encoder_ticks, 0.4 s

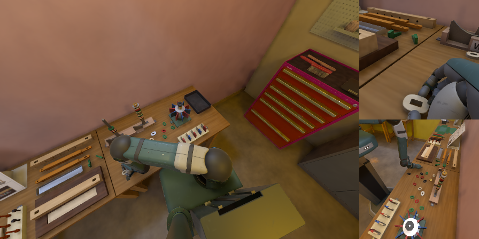R joints -60 85 99 -54 51, 292 472 -2, -22 55 -81, 93 37 0, 14, tips 17 25 106, 18 65 107, 6 44 72. Torso joints 780. Base. Camera 5 150 978, 50 -18 -84, -33 -94 0
1366,3018,3172,1436,2624,14,17,25,106,18,65,107,6,44,72,780,0,0,2048

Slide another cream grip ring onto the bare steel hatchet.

1365,2994,3173,1503,2536,12,17,27,106,18,62,107,6,44,69,780,0,0,2048
